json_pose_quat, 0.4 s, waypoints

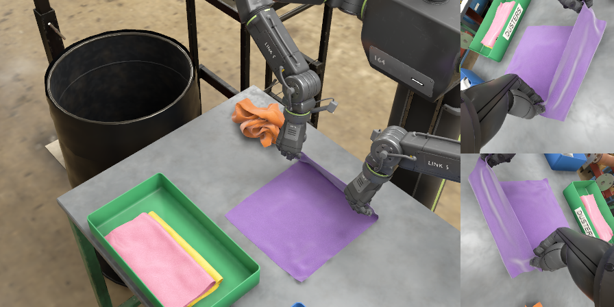R 404 -68 905, -35 -17 -92, 83 40 -39, 0, tips 11 34 105, 18 44 106, 3 41 107, -11 38 103, -23 40 92. L 403 149 904, -35 17 -92, -83 41 39, 0, tips 12 -33 105, 17 -43 106, 4 -40 106, -10 -38 102, -23 -40 92. Base. Camera 1194 598 1975, -45 -53 -72, -75 66 -1
{"right": {"position": [0.404, -0.068, 0.905], "rotation": [0.106, -0.520, -0.831, 0.168], "gripper": 0.000, "thumb": [0.011, 0.034, 0.105], "index": [0.018, 0.044, 0.106], "middle": [0.003, 0.041, 0.107], "ring": [-0.011, 0.038, 0.103], "little": [-0.023, 0.040, 0.092]}, "left": {"position": [0.403, 0.149, 0.904], "rotation": [0.107, 0.519, -0.832, -0.166], "gripper": 0.000, "thumb": [0.012, -0.033, 0.105], "index": [0.017, -0.043, 0.106], "middle": [0.004, -0.040, 0.106], "ring": [-0.010, -0.038, 0.102], "little": [-0.023, -0.040, 0.092]}, "base": [0.000, 0.000, 0.000]}

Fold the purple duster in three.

{"right": {"position": [0.452, -0.068, 0.869], "rotation": [0.121, -0.516, -0.824, 0.197], "thumb": [0.014, 0.054, 0.097], "index": [0.016, 0.031, 0.101], "middle": [0.004, 0.033, 0.102], "ring": [-0.011, 0.039, 0.103], "little": [-0.023, 0.041, 0.092]}, "left": {"position": [0.452, 0.150, 0.869], "rotation": [0.122, 0.516, -0.825, -0.197], "thumb": [0.014, -0.051, 0.097], "index": [0.016, -0.032, 0.102], "middle": [0.004, -0.034, 0.103]}}
